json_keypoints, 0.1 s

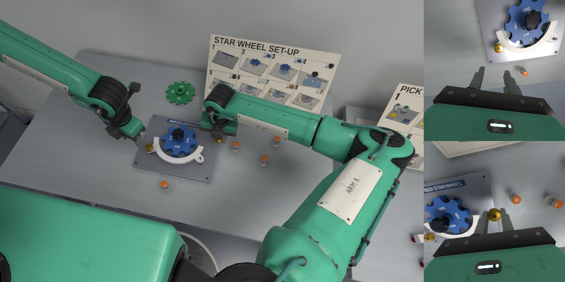R 522 -140 84, 1 -1 -100, 0 -100 1, 28. L 422 110 157, 1 1 -100, -33 -94 -1, 45. Base. Camera 116 -201 825, 46 10 -88, 22 -98 1
{"right": {"points": [520.3, -139.0, 204.2, 521.5, -115.9, 84.1, 521.5, -163.7, 84.4]}, "left": {"points": [421.6, 109.2, 276.8, 411.4, 79.3, 156.5, 433.1, 140.7, 157.0]}, "base": [0.0, 0.0, 0.000]}

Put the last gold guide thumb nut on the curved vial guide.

{"right": {"points": [488.0, -114.7, 203.8, 484.4, -105.5, 83.8, 491.9, -124.5, 83.8]}, "left": {"points": [395.7, 122.5, 279.1, 397.8, 90.9, 158.9, 393.8, 155.9, 159.3]}, "base": [0.1, 0.0, 0.000]}
